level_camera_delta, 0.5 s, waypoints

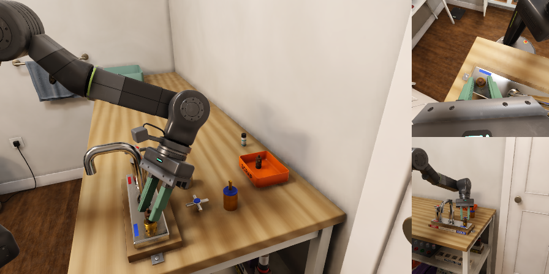R -133 364 414, -40 82 -41, -71 0 70, 30. Camera 1262, -2 44 90, 100 5 0

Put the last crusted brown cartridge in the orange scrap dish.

R500507500500500500470
